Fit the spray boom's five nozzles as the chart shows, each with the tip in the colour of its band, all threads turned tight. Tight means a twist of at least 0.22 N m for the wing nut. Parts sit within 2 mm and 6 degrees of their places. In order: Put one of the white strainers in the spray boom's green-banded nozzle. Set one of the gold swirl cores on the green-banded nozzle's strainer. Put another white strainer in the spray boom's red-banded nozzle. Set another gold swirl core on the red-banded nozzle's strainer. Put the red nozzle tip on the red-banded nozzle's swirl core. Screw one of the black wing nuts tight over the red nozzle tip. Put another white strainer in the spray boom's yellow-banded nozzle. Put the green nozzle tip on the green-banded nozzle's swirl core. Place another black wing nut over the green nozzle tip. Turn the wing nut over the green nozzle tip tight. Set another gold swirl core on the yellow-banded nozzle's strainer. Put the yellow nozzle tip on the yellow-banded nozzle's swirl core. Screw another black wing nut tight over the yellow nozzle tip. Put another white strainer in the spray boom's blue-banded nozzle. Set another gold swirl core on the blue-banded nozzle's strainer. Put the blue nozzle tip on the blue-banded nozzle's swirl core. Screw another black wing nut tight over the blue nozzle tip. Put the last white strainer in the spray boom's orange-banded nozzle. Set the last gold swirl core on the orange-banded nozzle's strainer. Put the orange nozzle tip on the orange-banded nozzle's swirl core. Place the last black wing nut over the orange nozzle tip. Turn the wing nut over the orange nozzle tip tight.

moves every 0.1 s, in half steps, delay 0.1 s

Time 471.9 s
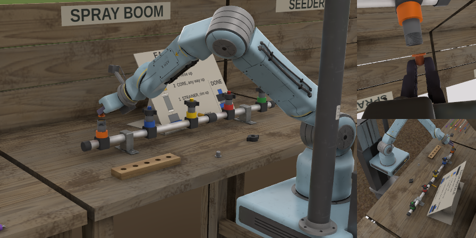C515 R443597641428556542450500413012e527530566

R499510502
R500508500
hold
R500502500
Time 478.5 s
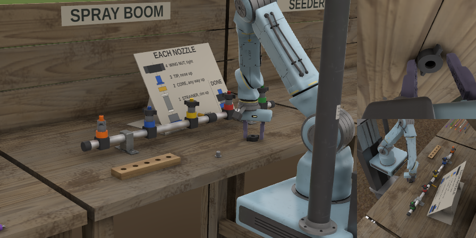C515 R557631687500600499595500470043e551516637

hold
hold
R500500500500500500485
hold
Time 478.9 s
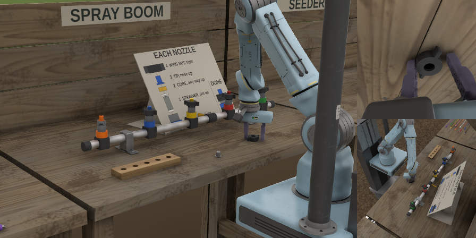C515 R558632686500600499595500470043e552516637

hold
hold
R498496499
R496482499
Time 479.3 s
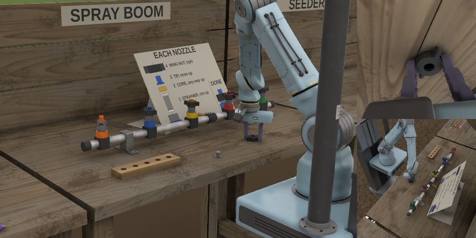C515 R558632686500600499595500470034e552516637

R492466497502498501490
R474450491502496501500
R450440480500492500500e497478437
R429442473500488500500
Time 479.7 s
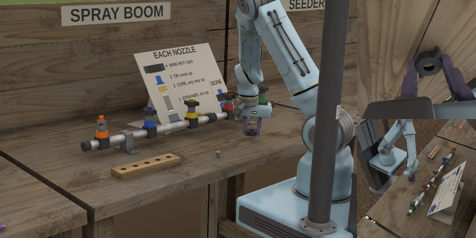C515 R555625686499600500596501471034e553513632

R416448468500486500500
R411458464500486500500
R407464463500486500500
R407470463500486500500
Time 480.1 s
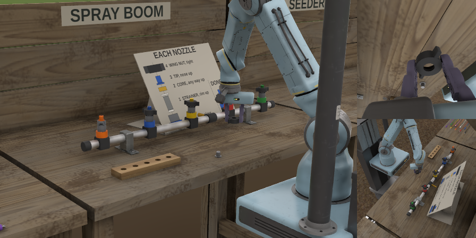C515 R540615680500600500598500480034e551509618

R404472464500484500500
R404474464500484500500
R403476462500482500500
R404478460500482500500
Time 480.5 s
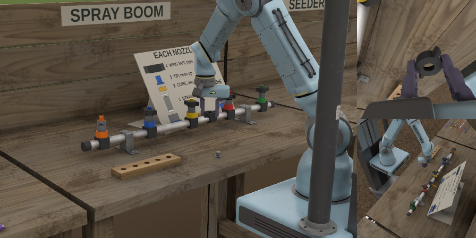C515 R520608672500600500600500491034e547510611

R405478462500484500500
R403480462499482502500e463520479
R401480461499482502500
R401482461500484500500
